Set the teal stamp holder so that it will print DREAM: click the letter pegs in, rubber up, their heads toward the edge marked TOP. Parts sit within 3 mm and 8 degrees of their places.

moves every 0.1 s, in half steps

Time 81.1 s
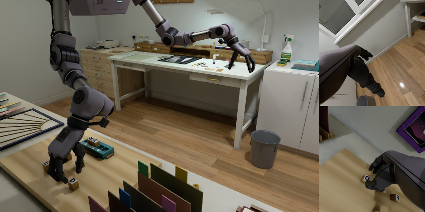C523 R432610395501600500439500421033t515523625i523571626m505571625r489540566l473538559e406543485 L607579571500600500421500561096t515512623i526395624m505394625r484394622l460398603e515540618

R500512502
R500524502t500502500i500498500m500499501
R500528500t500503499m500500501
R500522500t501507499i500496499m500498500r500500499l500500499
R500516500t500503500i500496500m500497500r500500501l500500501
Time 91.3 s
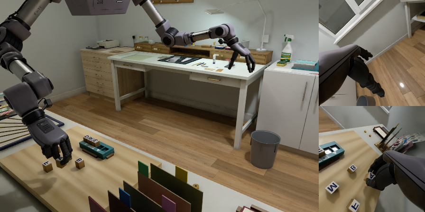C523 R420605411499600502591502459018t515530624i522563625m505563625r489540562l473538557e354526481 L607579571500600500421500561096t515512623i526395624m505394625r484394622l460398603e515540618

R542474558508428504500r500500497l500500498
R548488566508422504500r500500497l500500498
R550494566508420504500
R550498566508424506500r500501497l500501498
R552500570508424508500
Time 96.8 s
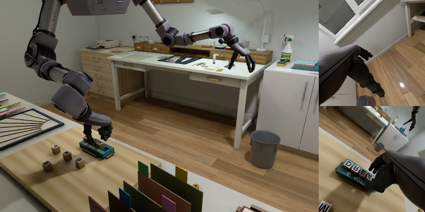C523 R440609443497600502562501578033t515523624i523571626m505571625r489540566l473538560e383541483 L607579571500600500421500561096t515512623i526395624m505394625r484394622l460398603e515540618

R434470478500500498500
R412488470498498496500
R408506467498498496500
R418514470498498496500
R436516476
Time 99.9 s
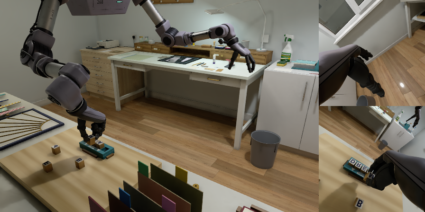C523 R438603438487599499561509579018t515530624i522563625m505563625r489540560l473538555e385539480 L607579571500600500421500561096t515512623i526395624m505394625r484394622l460398603e515540618

R560504510498500508500
R536506508498500506500r500501498l500501498
R518508504
Rr500501498l500501498
hold
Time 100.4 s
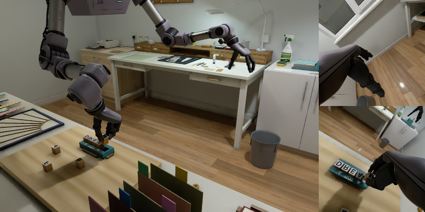C523 R448604440483598498561512578018t515530624i522563625m505563625r488541557l473539552e397542483 L607579571500600500421500561096t515512623i526395624m505394625r484394622l460398603e515540618

hold
Rr500501500l500501499
R500502502t502514496i499493499m500494498
R500512502498500500500t503523492i499489497m500490496l500501500
R498524502498500498500t503527489i499486495m500487494
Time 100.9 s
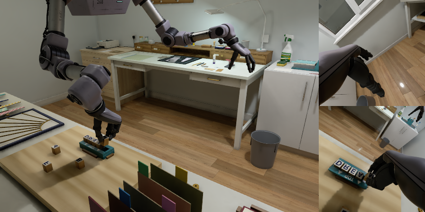C523 R447606440483598497561513578017t515531624i522563625m505563625r488543556l472540551e397543483 L607579571500600500421500561096t515512623i526395624m505394625r484394622l460398603e515540618

R498526502498500498500t503528489i499485495m500486494
R496520500
R498512500
R500508500
R506506500
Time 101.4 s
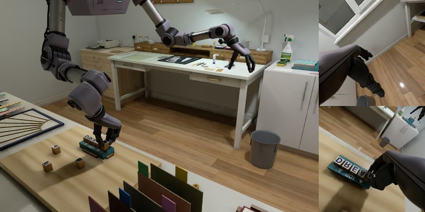C523 R447610440483599497561513578016t515531624i522562625m505563625r488543556l472540551e398543484 L607579571500600500421500561096t515512623i526395624m505394625r484394622l460398603e515540618

R508504500
R502502500500500492500
R496504500502500484500
R490508500502500478500
R488508498502500476500
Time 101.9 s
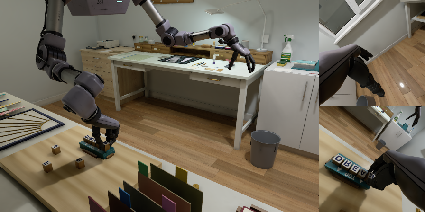C523 R447612440496600498562504578016t515531624i522562625m505562625r488543556l472540551e394543483 L607579571500600500421500561096t515512623i526395624m505394625r484394622l460398603e515540618

R490506500502500484500
R496504500
hold
hold
R500506500t505532486i499483494m500484493
R500510500t506538482i498479492m500481491
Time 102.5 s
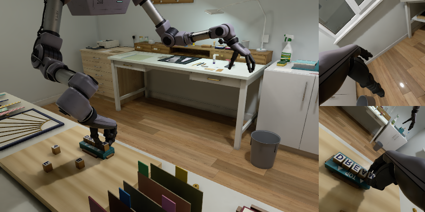C523 R446612440501600498562501578016t515531624i522562625m505563625r488543556l472540551e390542483 L607579571500600500421500561096t515512623i526395624m505394625r484394622l460398603e515540618

R498516502t506539480i498479491m500481490
R498520502
R498524502i498478491
R500522502
R498524504
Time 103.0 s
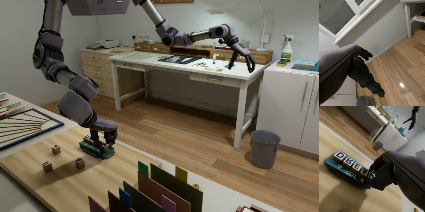C523 R447614440501600498562501579015t515532624i522562625m505562624r488543556l472540551e391542483 L607579571500600500421500561096t515512623i526395624m505394625r484394622l460398603e515540618

Rt503530487i499484494m500486494
R498512504t501511497i500494499m500495499
R498502504t500499500i500501500m500500501
R498502504m500501500
R498502502i500501500m500501500
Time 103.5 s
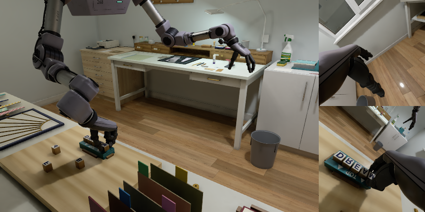C523 R447614440501600498562501578019t515529624i522563625m505563625r488543556l472540551e391542483 L607579571500600500421500561096t515512623i526395624m505394625r484394622l460398603e515540618

Rt500501500i500501500m500501500
Rt501499500i500503500m500503500
Rt501494500i501507500m500508500r500499503l500499502
Rt501492500m500508500r500498506l500499504
Rt500495500m500505501r500497507l500499504
R500498500m500501501r500499505l500499505
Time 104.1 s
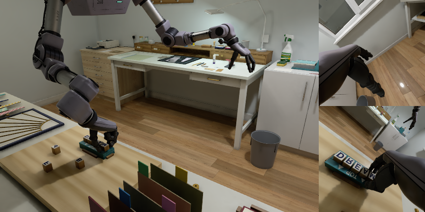C523 R446614440501600498562501578034t516522624i523571625m505572625r489541561l473539555e391542483 L607579571500600500421500561096t515512623i526395624m505394625r484394622l460398603e515540618

R500486500t499501500r500500504l500499504
R500470500t499499500i500501500m500501500l500499503
R502450508t500496500i500505500m500504500r500500502
R506436518502500500500t500492500i501508500m500508500l500500501
R512432534t500490500i501510500m500510500
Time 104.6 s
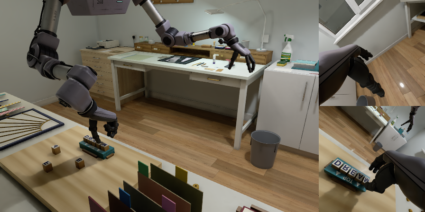C523 R447604442500600498562501578042t515519624i523575626m505575626r489540566l473538559e385541483 L607579571500600500421500561096t515512623i526395624m505394625r484394622l460398603e515540618

R516434544t500491500i501509500m500509500
R518442550t500494500
R518446552
R516458544504500500500
R512468532
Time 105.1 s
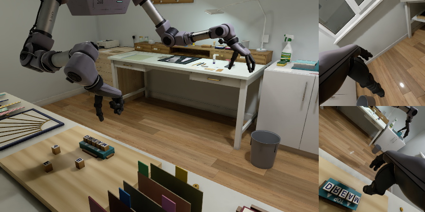C523 R451588455500600499562500578059t515510624i524584626m505584626r489540566l473538559e378541486 L607579571500600500421500561096t515512623i526395624m505394625r484394622l460398603e515540618

R506484518
hold
hold
R500500498
hold
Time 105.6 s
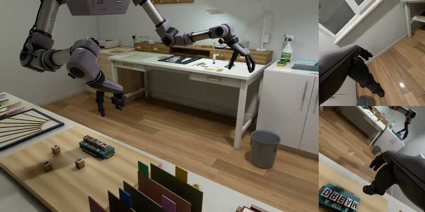C523 R452586457500600500562500578059t515510624i524584626m505584626r489540566l473538559e377541486 L607579571500600500421500561096t515512623i526395624m505394625r484394622l460398603e515540618

hold
hold
hold
hold
hold
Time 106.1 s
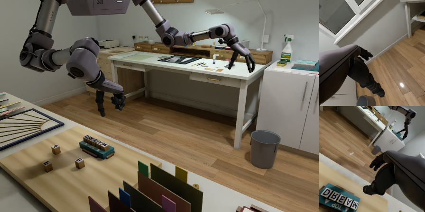C523 R452586457500600500562500578059t515510624i524584626m505584626r489540566l473538559e377541486 L607579571500600500421500561096t515512623i526395624m505394625r484394622l460398603e515540618

done
